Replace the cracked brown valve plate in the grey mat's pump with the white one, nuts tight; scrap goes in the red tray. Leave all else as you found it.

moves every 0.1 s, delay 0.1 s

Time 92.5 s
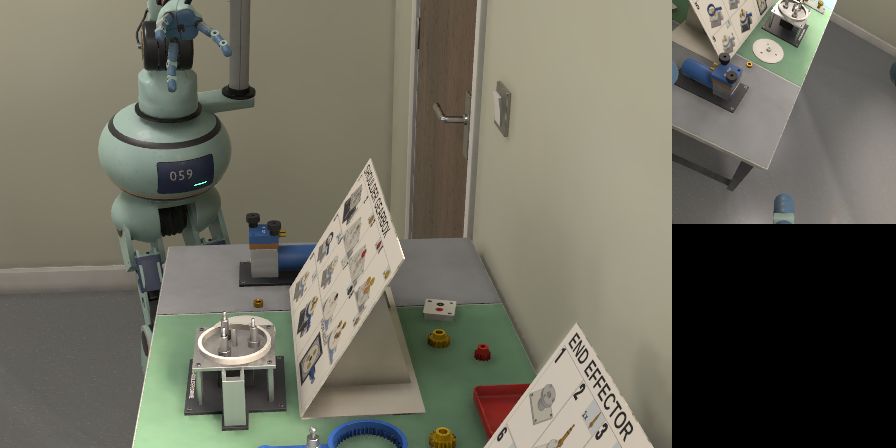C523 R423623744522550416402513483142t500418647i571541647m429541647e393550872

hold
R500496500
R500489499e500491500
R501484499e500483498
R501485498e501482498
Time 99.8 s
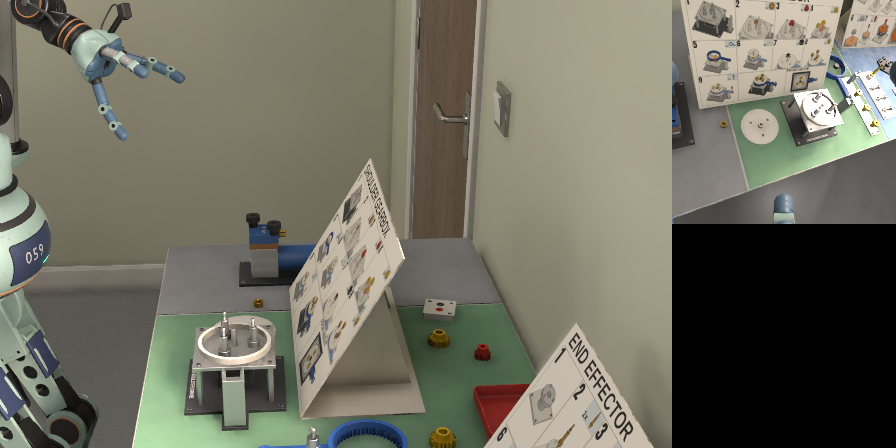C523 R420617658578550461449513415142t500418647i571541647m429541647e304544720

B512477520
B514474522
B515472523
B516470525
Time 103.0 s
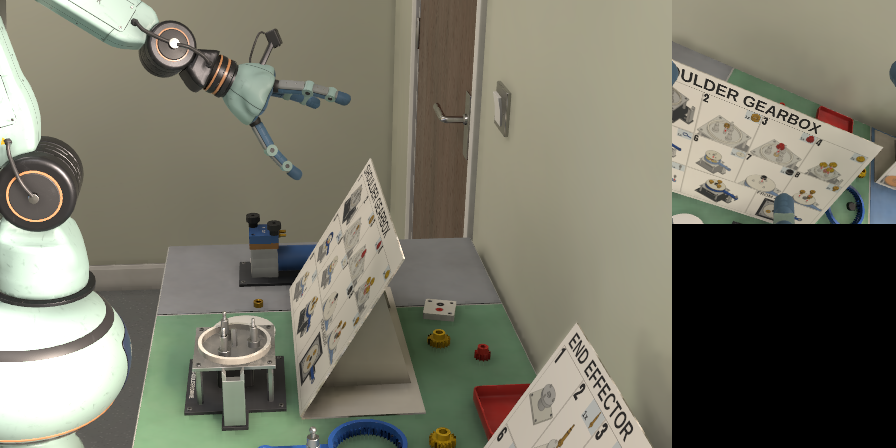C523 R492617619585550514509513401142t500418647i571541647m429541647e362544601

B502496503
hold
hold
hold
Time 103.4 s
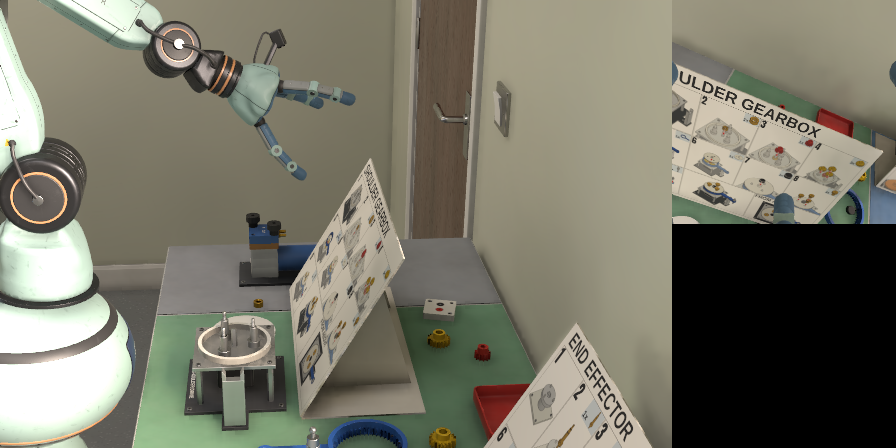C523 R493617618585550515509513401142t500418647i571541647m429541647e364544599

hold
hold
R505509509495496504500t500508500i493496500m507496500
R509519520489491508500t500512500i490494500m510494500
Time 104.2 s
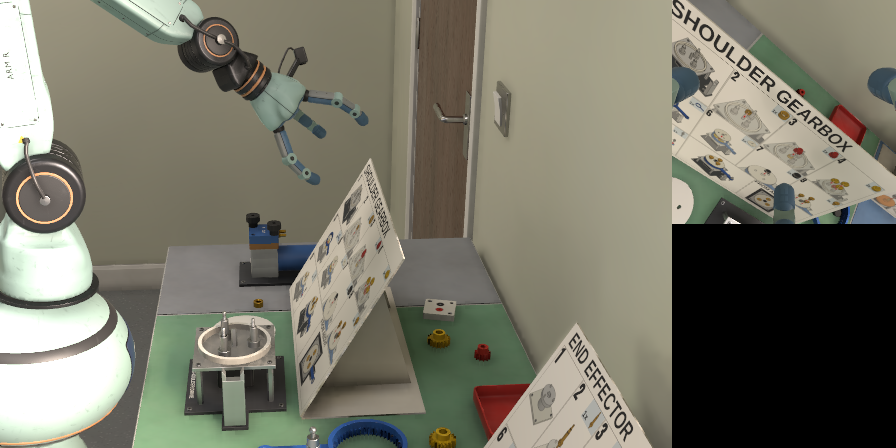C523 R498630633570569517532491406117t500432647i557533647m443533647e381541599

R494537546483477514500t500506500i490494500m510494500
R490536546484476513500t500507500i490494500m510494500
R486535545486475513500t500508500i490494500m510494500
R483534543486475513500t500508500i490494500m510494500
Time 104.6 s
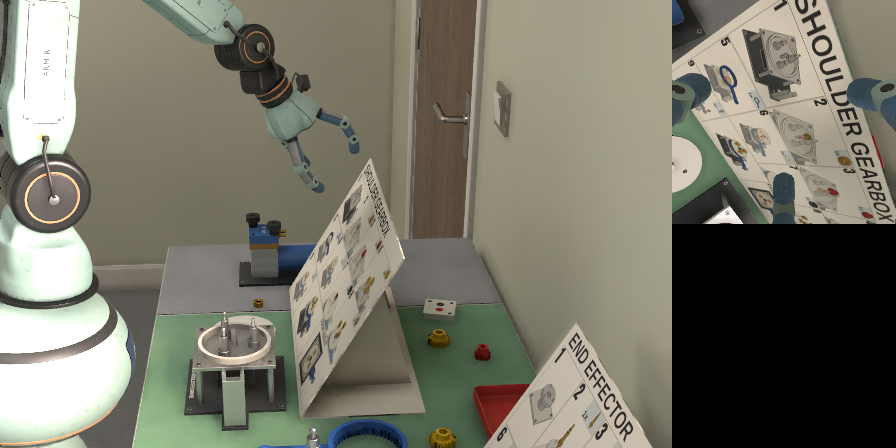C523 R494647653547586518565479427094t500440647i546526647m454526647e401541606

R479533543487474513500t500508500i490494500m510494500
R476533541488474512500t500508500i489494500m511494500
R472533539488473512500t500508500i489494500m511494500
R469531538489472512500t500511500i489494500m511494500
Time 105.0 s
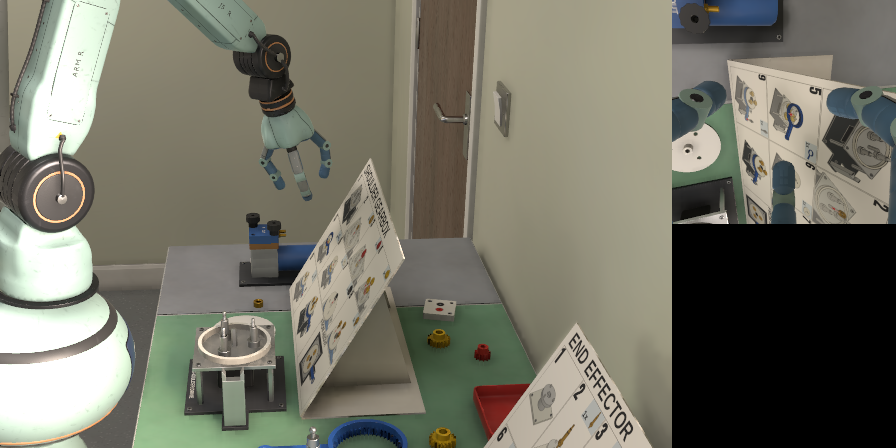C523 R484662671524596512591482463069t500450647i534519647m466519647e416546618

R468529534490473512500t500512500i495497500m505497500
R470526528492475511500t500512500i495497500m505497500
R476520521494481509500t500512500
R483514514496487506500t500505498i491495497m509495497
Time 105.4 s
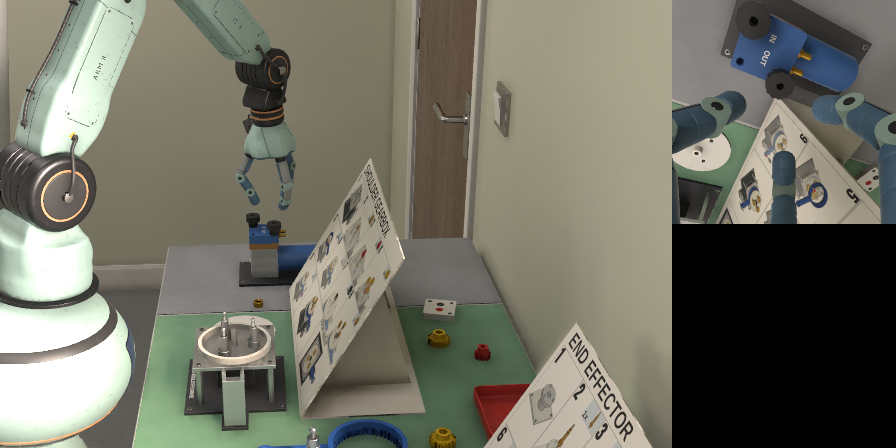C523 R470674684504600503600496502047t500465647i526515647m474515647e424553632

R492507506498493503500t500520492i473485486m526485486
R497502501t500507498i493496497m507496497
Rt500517494i484491491m516491491
Rt500492504i516509507m484509507
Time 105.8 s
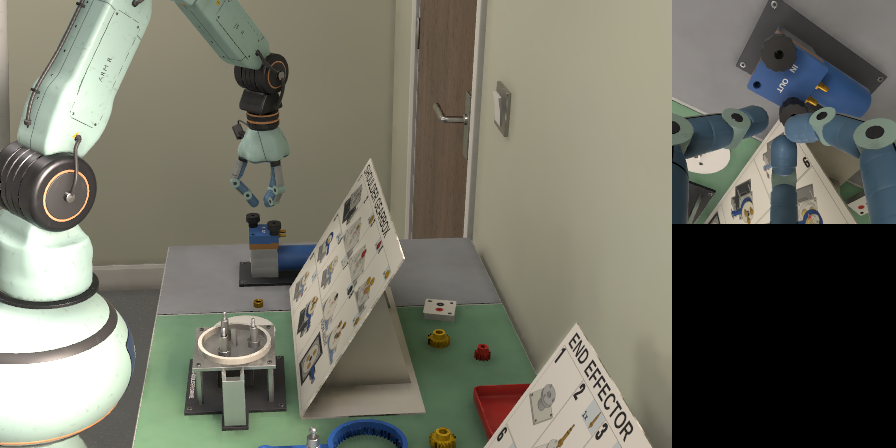C523 R467677687500600500599500511013t500479643i509506640m490506640e426555637

R502501500t500492504
R506507497500501500500
R510513495500503500500
R509518496
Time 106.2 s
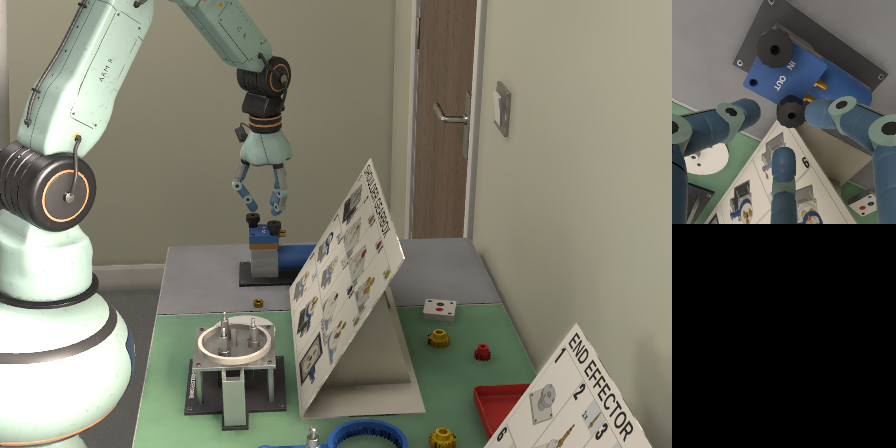C523 R468679686500600500599500510037t500473646i523513646m477513646e427556637

R506519497500502500500
R502516498500501500500
R501511500t500506500i495497500m505497500
R500506500t500512500i490494500m510494500
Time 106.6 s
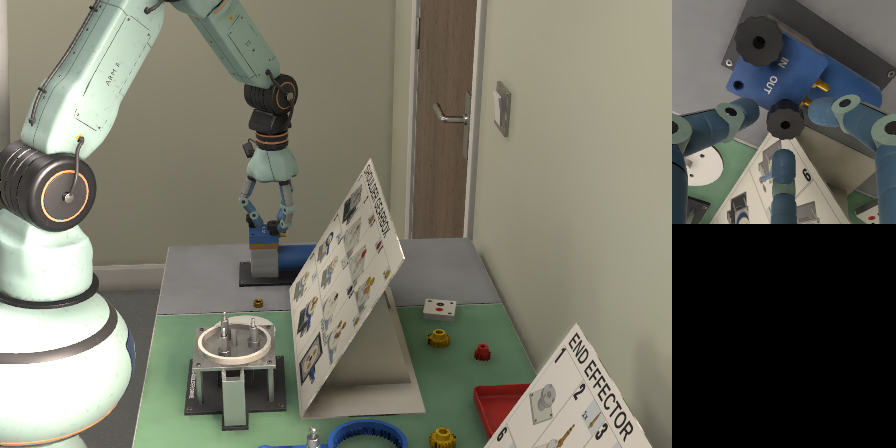C523 R470686685500600500600500508039t500473646i524514646m476514646e431560640

Rt500512500i490494500m510494500
Rt500502499i497498499m503499499
Rt500503497i494496496m503498497
Rt500506495i490493493m507496495
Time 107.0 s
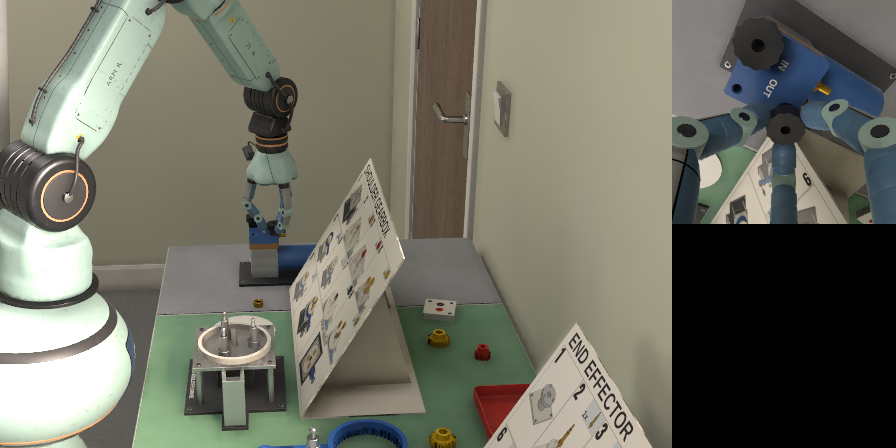C523 R470687685500600500600500508024t500480647i518511647m484509646e431560641

Rt500508496i489493493m508495495
Ri490493495m507496497
Rt500504499i493495497m503499499
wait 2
Rt500505498
R500499500500496500500
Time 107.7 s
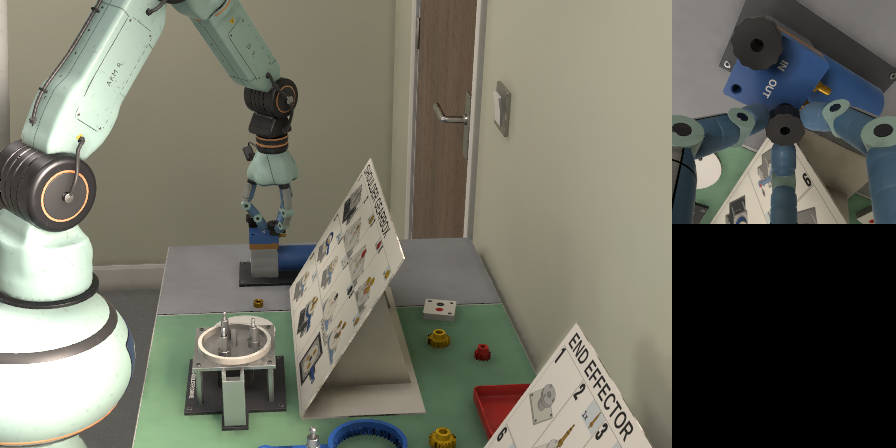C523 R471688685500600500600500508023t500480646i518511646m485509645e432560641

R500499500500477500500
R501499500500458500500
R501499500500449500500i493493496m505498498
R501499501500447500500t500506497i492492495m506498497
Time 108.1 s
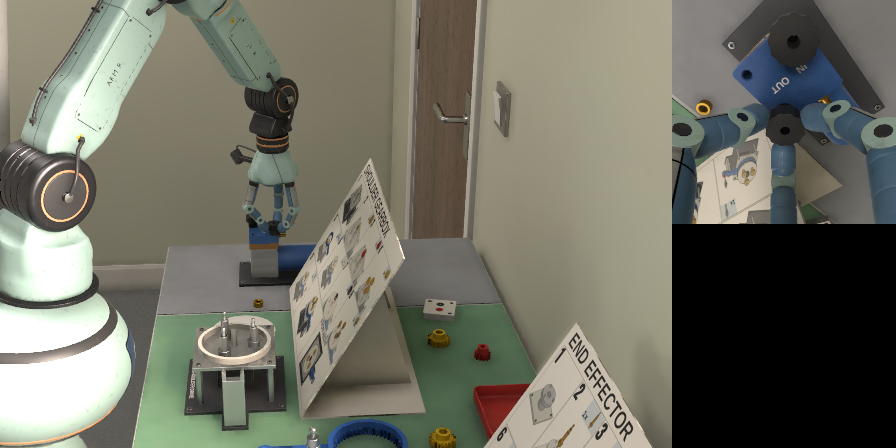C523 R471687685500600500587500549023t500480646i518511646m485508645e432560641

R500499501500447500500t500507497i491491495m507497497
R500499501500446499500i490491495m508497497
R500499501500446499500t500507497
R500499501500447500500
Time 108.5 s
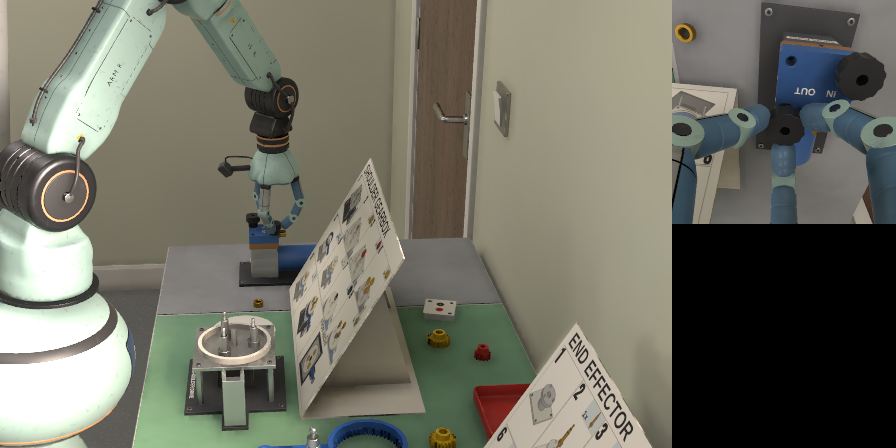C523 R471687686500600500524500597022t500481646i517511646m485508645e432560641

R500499501500447500500i490491494
R499499501500447500500
R499499500500447499500
R499499500500446499500
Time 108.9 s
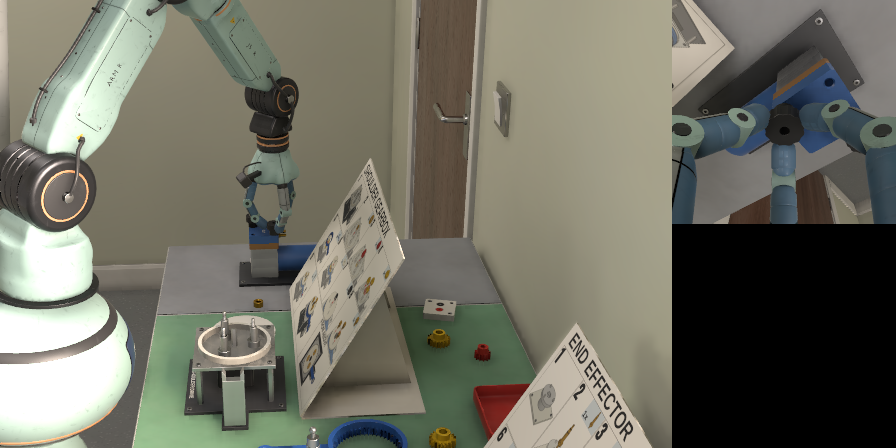C523 R471687686500600500446500584022t500481646i517511646m485508645e432561641

R499499500499446500500
R499499500499447500500
R499499500500447500500
R499499500500447500500
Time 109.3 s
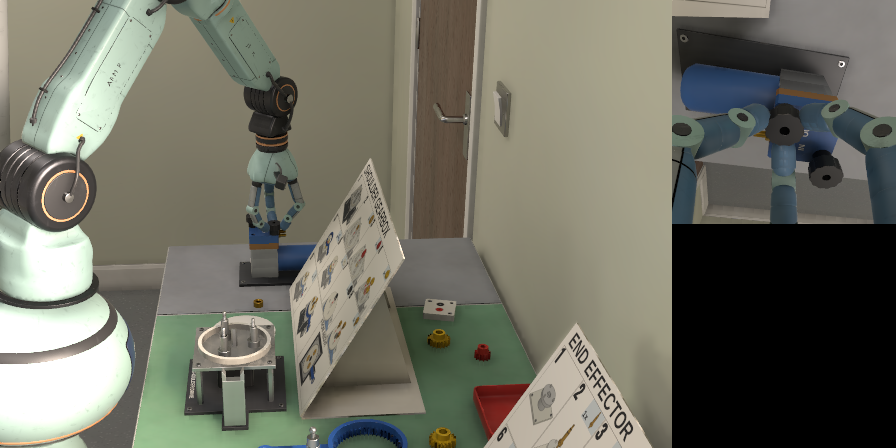C523 R470687686500600500402500518022t500481646i517510646m485508645e431561641

R499499499500446499500
R499499499500450499500t500506498i493493496m506498497
R500499500500469500500t500502499i498498499m502499499
R500499500500489500500t500499500i501501500m499501500
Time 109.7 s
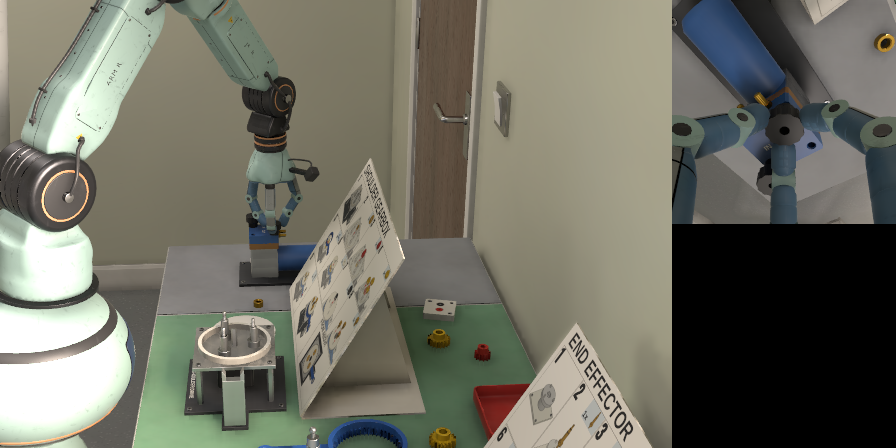C523 R470687686500600500416500446022t500480646i518511646m485508645e431560641

R500499500500497500500t500497500i502501500m497502500
R500500500500503500500m498501500
R500500500500524500500
R500500499500547500500
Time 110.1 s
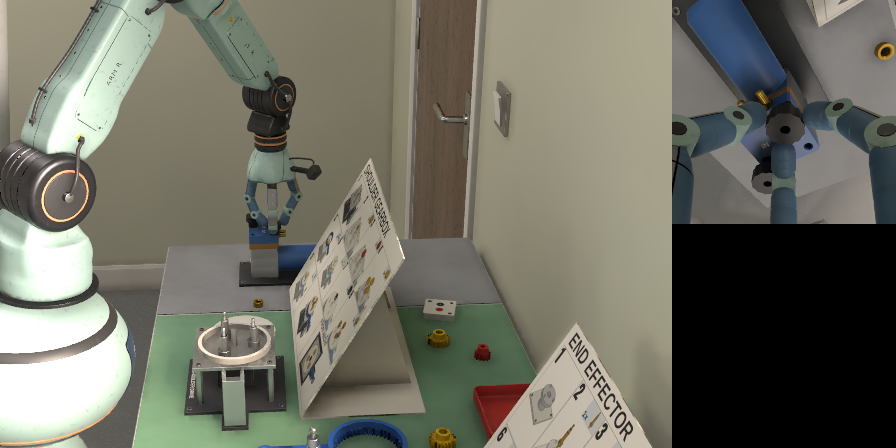C523 R470687686500600500414500448028t500478646i520512646m483510645e431560641

R500500499500556500500m498501501
R500500500500558500500t500499500i501500500m497502501
R500500500500558501500
R500500500500558501500
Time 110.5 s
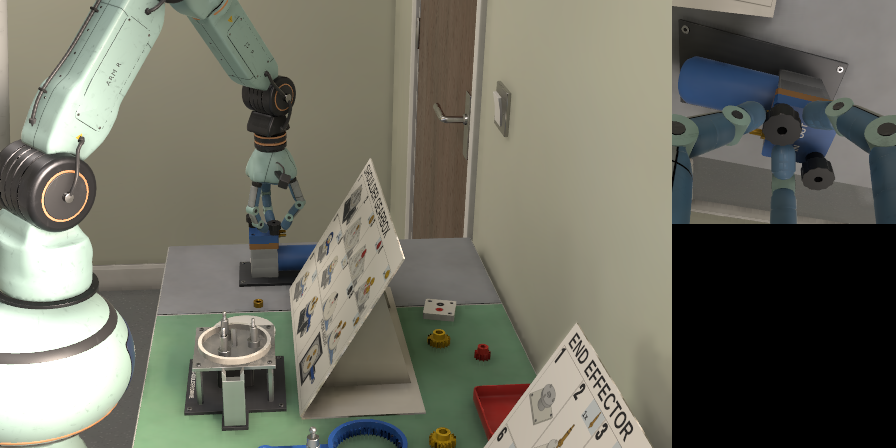C523 R470687686500600500405500530030t500477646i520512646m481511646e431560641

R501500500500558500500
R500500500500559500500m499501500
R500500500500559500500
R500500500500558500500
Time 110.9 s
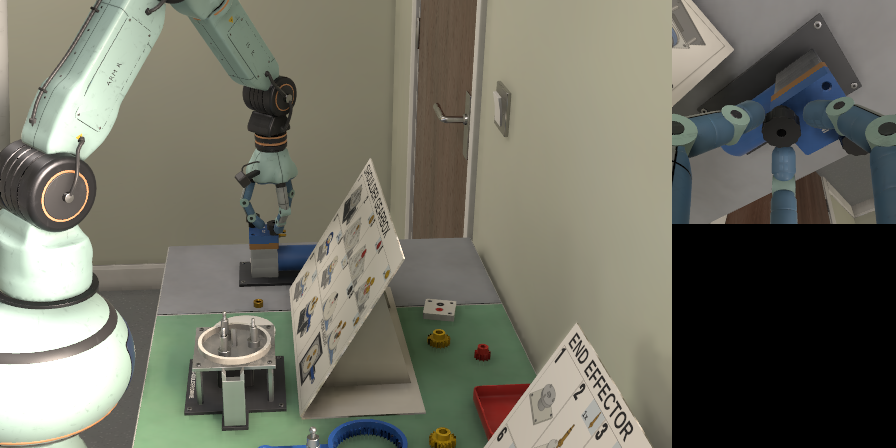C523 R470687686500600500464500593031t500476646i521512646m480512646e431560641

R500500500500558500500
R501500500501558500500t500499500
R501500500501558500500
R500500499500558500500
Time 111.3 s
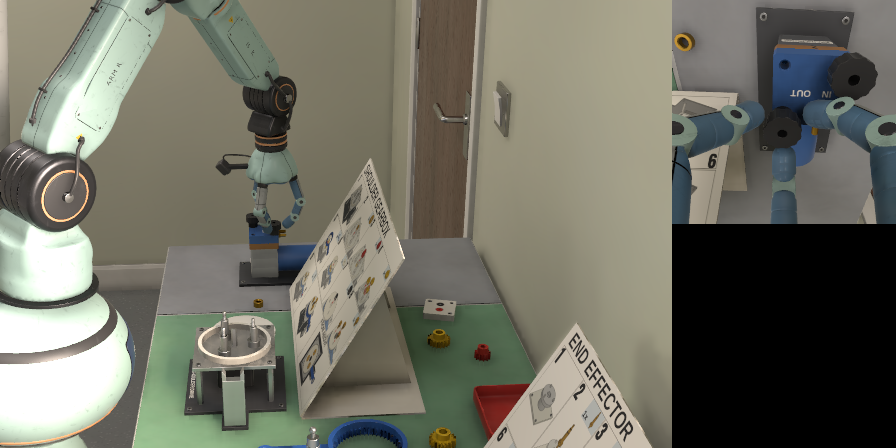C523 R470687686500600500549500587032t500476646i521512646m479512646e431560641

R500500499500558501500
R500500500500559500500
R500499500500559500500
R500499500501558500500
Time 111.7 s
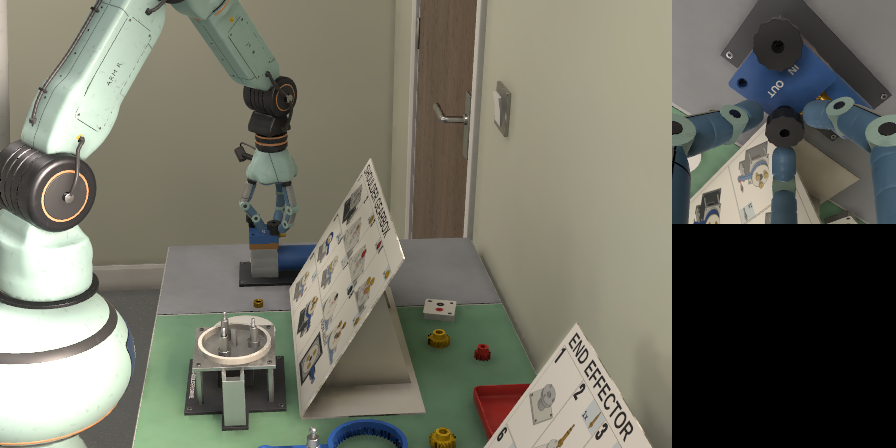C523 R470687686500600499599500516032t500475646i521512646m479512646e431560641

R500500500501558500500
R500500500500558500500t500505500i496498500m504498500
R500500500500558500500t500510500m508495500
R500500500500554500500
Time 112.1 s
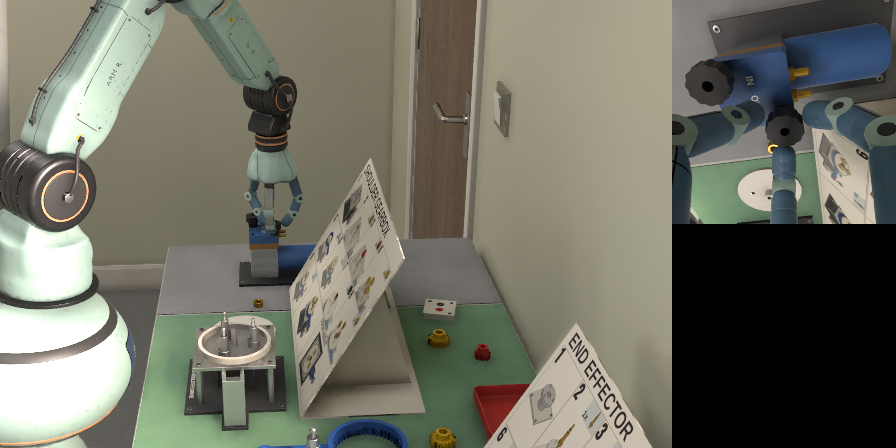C523 R470687686500600500575500434028t500478646i519511646m481511646e431560641

R500500499500533500500t500501500i496498500m504498500
R501500500500511500500t500502498i496498498m503498498
Rt500506497i491496496m507495496
R500501500500495500500t500509496i489495494m510493494
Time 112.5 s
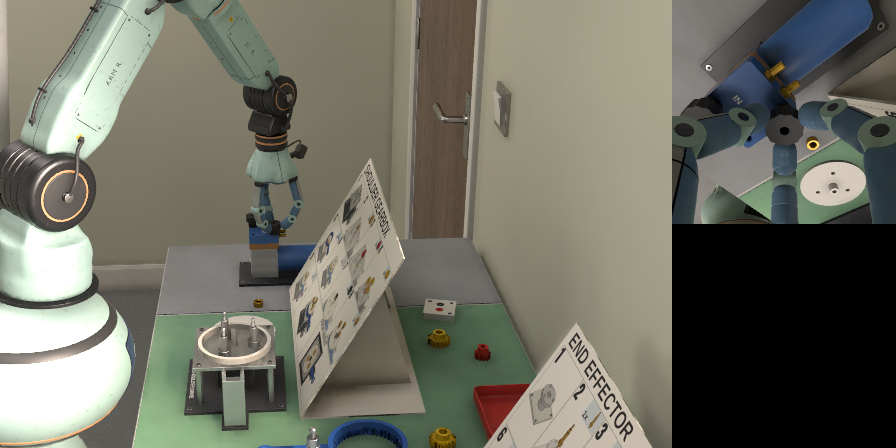C523 R470687686500600500543500410023t500480646i518509647m484510647e431560641

R500500500500475500500t500507497i492496496m508495496
R500500500500453500500
R500500500500444500500t500507497
R500499500500443500500t500508497i492494496m510495495
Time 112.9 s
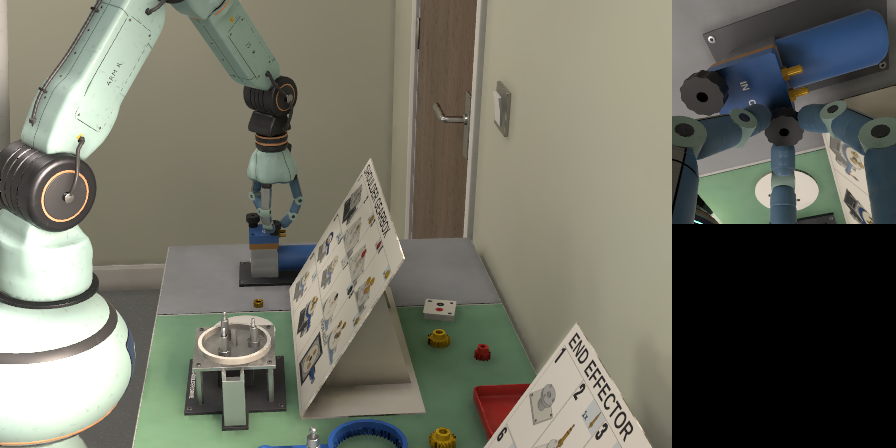C523 R470687686500600500580500440022t500481646i516510646m483509646e431560641

R500499500500442500500t500509496i491493495m511495494
R500500500500442500500i490492495m512494494
R500500500500442500500
R500499500500442500500
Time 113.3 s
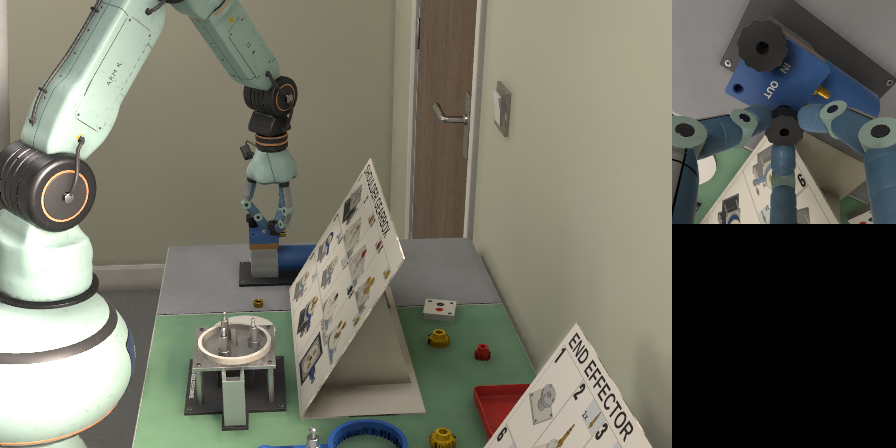C523 R470687686500600500597500523021t500482646i516510646m484509646e431560641

R500499500500441500500
R500500500500442500500
R500500500500442499500
R500499500500443499500
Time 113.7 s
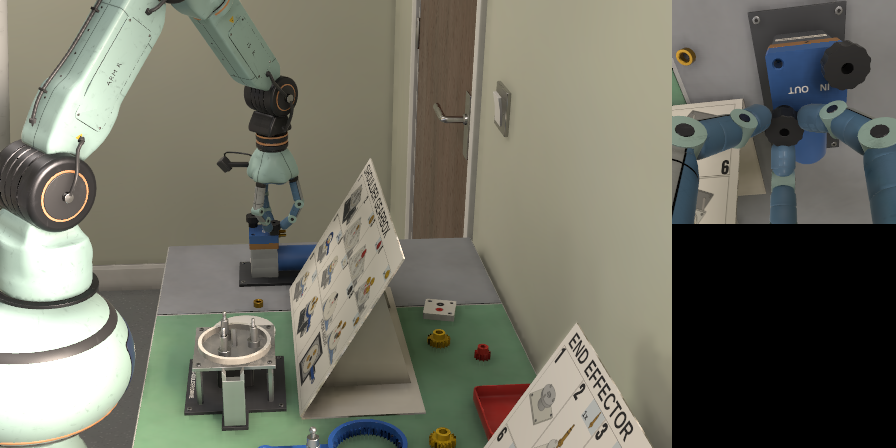C523 R470687686500600500543500590021t500482646i516510646m484509646e431560641

R500499500500442500500
R500500500499441500500
R500499500500442500500
R499499500500442500500
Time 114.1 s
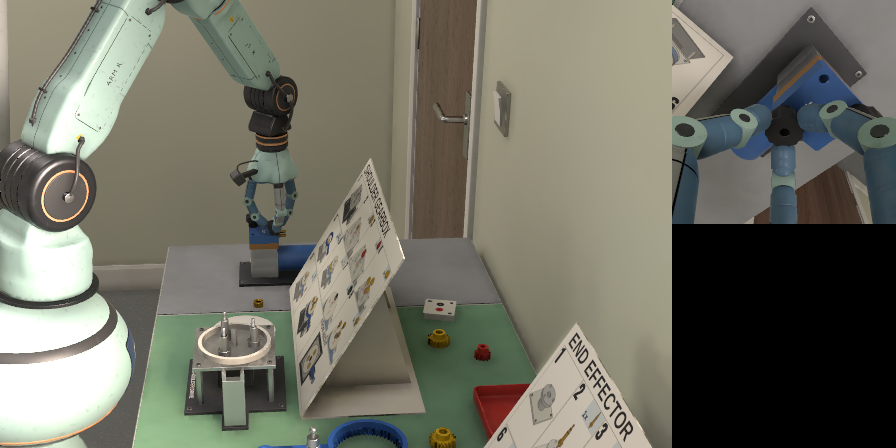C523 R470687686500600500458500591021t500482646i516510646m483509646e431560641

R500500500500442499500
R500499500500442499500
R500499500500442500500
R500500500500442500500
